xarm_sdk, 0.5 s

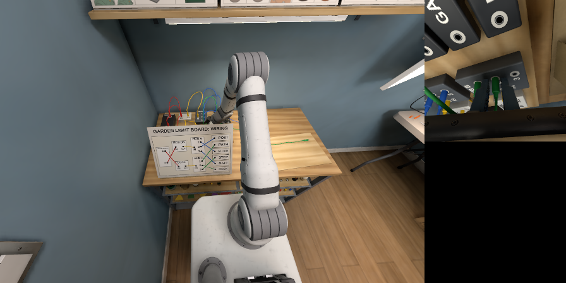R 615 144 67, 18 50 -84, -94 33 0, 19. Base. Camera -3 145 772, 59 -4 -80, -7 -100 0
arm.set_servo_cartesian([615.4, 143.9, 67.2, -179.7, 32.4, -108.9])
arm.set_gripper_position(144)
base.move(0.0, 0.0, 0.0)

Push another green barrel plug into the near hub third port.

arm.set_servo_cartesian([606.8, 91.2, 134.7, -188.3, 29.5, -121.4])
